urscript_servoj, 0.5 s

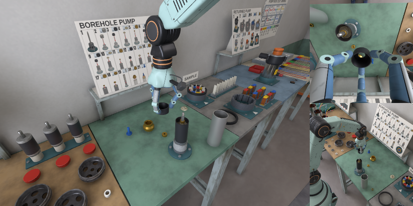R joints -5 12 106 -1 53 -55, 440 36 1028, 1 0 -100, 49 87 1, 48, tips 0 -32 147, 28 15 146, -27 16 148. Torso joints 269. Base. Camera 75 308 1336, 70 -46 -55, -57 -82 -3
servoj([-0.0823, 0.2083, 1.8511, -0.0138, 0.9284, -0.9655])
rq_move(169)
set_thumb([0.000, -0.032, 0.147])
set_index([0.028, 0.015, 0.146])
set_middle([-0.027, 0.016, 0.148])
set_torso([0.269])
set_base([0.000, 0.000, 0.0000])

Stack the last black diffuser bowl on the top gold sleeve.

servoj([0.0425, 0.0511, 1.9948, 0.0032, 0.9501, -1.0990])
rq_move(195)
set_thumb([0.000, -0.031, 0.147])
set_index([0.026, 0.013, 0.145])
set_middle([-0.025, 0.015, 0.148])
